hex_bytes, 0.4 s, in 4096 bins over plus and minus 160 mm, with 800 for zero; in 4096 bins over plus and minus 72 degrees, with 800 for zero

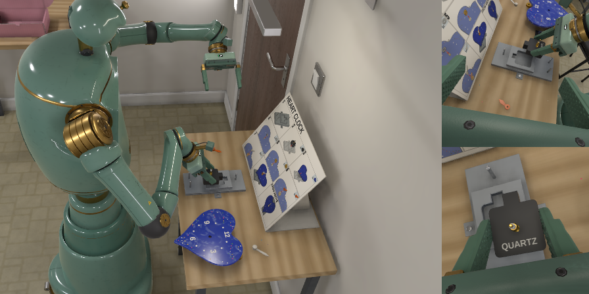R 51 1172 1086, 60 80 7, 12 0 -99, 55. L 79 969 1330, 18 56 -81, -97 -1 -23, 110. Base. Camera 1252, 5 69 72, 100 -7 0

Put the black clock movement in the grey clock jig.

7736FA7C78108017E597F800800800800800800000800800800
